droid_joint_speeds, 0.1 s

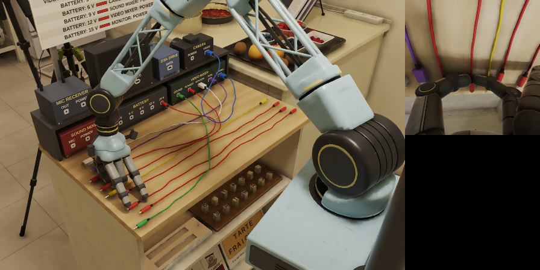R joints 18 51 34 104 -28 36 -141, 693 128 5, -7 16 -98, -98 17 10, 3, tips 0 -15 158, 30 124 158, 0 11 161, -30 124 157. Torso joints 493. Camera -56 687 832, 48 -66 -59, -81 -59 0

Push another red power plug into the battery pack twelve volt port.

[0.01, 0.00, 0.00, 0.01, 0.00, -0.01, 0.00, 1.00, 0.000, 0.031, -0.014, 0.000, -0.041, 0.034, 0.000, -0.050, -0.028, 0.000, -0.032, 0.032, 0.001]
